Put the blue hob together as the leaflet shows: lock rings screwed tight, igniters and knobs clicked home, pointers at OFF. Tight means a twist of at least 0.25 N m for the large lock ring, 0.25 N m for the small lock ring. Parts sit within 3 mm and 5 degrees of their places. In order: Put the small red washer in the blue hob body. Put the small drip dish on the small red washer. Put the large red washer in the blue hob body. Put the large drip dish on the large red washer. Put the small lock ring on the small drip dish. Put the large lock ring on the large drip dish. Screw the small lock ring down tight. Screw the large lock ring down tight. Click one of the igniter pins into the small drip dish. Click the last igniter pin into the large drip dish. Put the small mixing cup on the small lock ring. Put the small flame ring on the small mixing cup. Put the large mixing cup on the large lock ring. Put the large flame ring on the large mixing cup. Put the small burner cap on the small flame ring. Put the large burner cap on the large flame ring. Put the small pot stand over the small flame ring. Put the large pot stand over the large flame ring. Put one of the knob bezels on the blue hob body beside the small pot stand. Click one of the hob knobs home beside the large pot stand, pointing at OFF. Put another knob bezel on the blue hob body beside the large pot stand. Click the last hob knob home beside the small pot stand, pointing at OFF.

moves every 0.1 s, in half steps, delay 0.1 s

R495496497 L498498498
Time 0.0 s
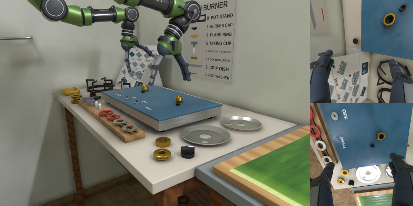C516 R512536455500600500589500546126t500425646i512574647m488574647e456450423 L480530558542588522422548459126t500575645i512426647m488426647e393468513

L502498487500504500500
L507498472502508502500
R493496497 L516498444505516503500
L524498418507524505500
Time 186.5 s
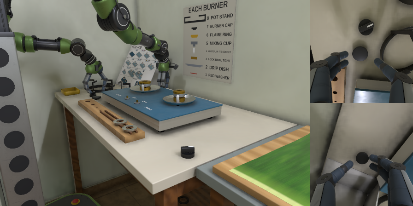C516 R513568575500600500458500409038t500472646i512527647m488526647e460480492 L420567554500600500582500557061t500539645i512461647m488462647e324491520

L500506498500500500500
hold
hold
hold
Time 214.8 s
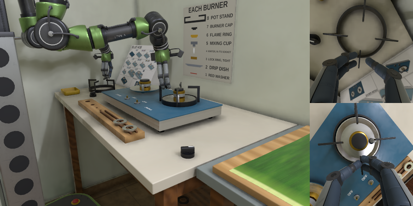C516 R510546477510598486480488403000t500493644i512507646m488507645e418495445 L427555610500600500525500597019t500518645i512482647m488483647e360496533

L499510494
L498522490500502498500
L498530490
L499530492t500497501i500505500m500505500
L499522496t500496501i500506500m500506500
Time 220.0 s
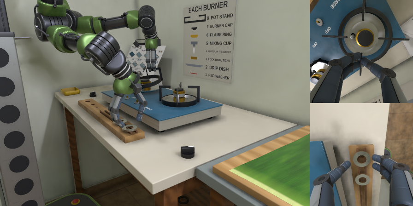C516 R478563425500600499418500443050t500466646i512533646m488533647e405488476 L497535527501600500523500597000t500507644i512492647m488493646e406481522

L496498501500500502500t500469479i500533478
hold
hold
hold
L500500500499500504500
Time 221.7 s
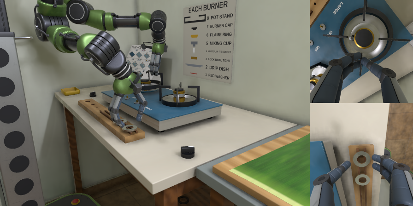C516 R478563424500600499418500443050t500466646i512533646m488533647e405488476 L499541529483598492526513596000t500507644i512492647m488493646e419471524

hold
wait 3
L496494501
hold
Lt500470480i500533476
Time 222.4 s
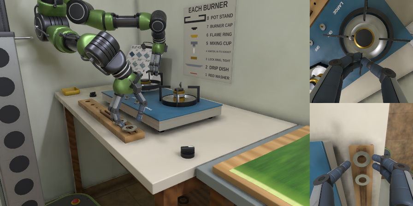C516 R478563425500600499418500443050t500466646i512533646m488533647e405488476 L499541529483598492526513596000t500507644i512492647m488493646e419471524

hold
hold
hold
L498498498498496502500
L498500498
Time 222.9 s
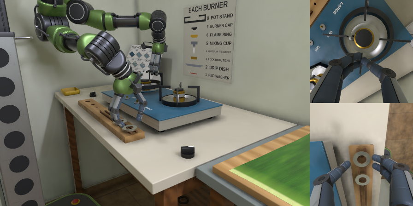C516 R478563425500600499418500443050t500466646i512533646m488533647e405488476 L499541529483598492525513596000t500507644i512493646m488493646e419471524

L498504498
L498508500
L496510501
L496512501
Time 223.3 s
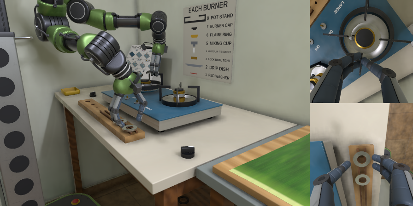C516 R478563425500600499418500443050t500466646i512533646m488533647e405488476 L499542528482598490524514596000t500507644i512493646m488493646e420471524

L496512501
L498512500
L498512500
L498512500
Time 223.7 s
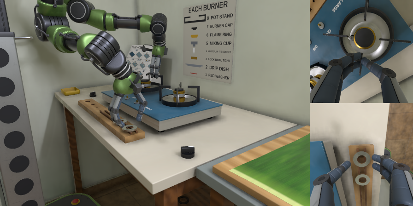C516 R478563425500600499418500443050t500466646i512533646m488533647e405488476 L499544528482598490524514596000t500507644i512493646m488493646e420470524

L496512501
L496510501
hold
hold
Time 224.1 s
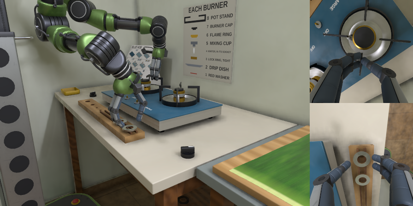C516 R478563425500600499418500443050t500466646i512533646m488533647e405488476 L499547529483598490524514596000t500507644i512493646m488493646e421469524

hold
hold
R498512500
R498524500502500502500
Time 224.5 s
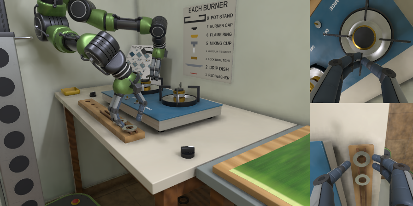C516 R478563424500600499418500443050t500466646i512533646m488533647e405488475 L499547529483598490524514596000t500507644i512493646m488493646e421469524

R498530502
R498528500t500504500i500496500m500495500
R496520501t500505500i500495500 Lt500470481i500534475
R498512500t500505500m500495500
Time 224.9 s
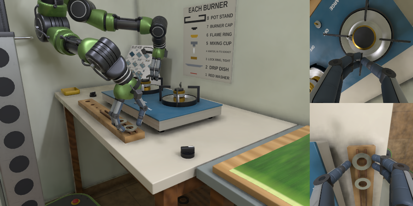C516 R478567425500600500418500443046t500468646i512531646m488531647e405489474 L499547529483598490524514596000t500507644i512493646m488493646e421469524

Rt500505500i500495500m500494500
R498502500t500501500i500499500m500499500
Rt500504499i500497500m500497499
Rt500508498i500495499m500494498
Rt500509497i500494498m500493498
hold
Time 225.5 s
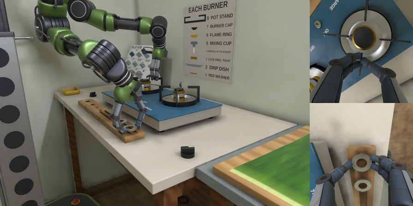C516 R478568425500600500418500443040t500471645i512528647m488528647e406489474 L499547529483598490524514596000t500507644i512493646m488493646e421469524

Rt500509498i500493499m500493499
hold
R498496500 L496502499500500500500t500477487i500527483m500521489
R501480504 L496504499t500492496i500510495m500508497
R506458509500498500500 Lt500501500i500499500m500499500
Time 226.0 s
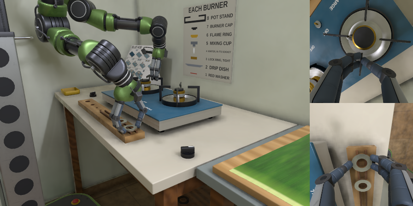C516 R478568425500600500418500443040t500471645i512528647m488528647e406489474 L499547529483598490524514596000t500507644i512493646m488493646e421469524

R519436527500490500500 Lt500502500i500498500m500498500
R535426548500478500500 L496502501t500503500i500497500m500497500
R544430571500456500500 L498498500t500503500i500496500m500497500
R546442587500434498500 L498492500t500508500i500492500m500493500
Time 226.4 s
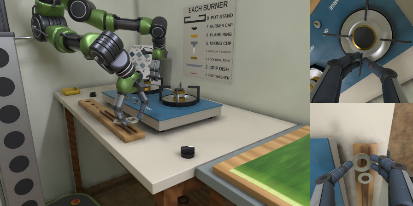C516 R481559429499600500422499438040t500472645i512528647m488529647e401489471 L499547529482598490524514596004t500511644i512490647m488490646e421469524

R539458590502414498500 L498474500t500506501i500494500
R531470590502400500500 L492456501500498498500
R520480588502392500500 L474446511502492498500t500503501i500498500m500497501
R510488588502388500500 L447446522506482497500m500498500
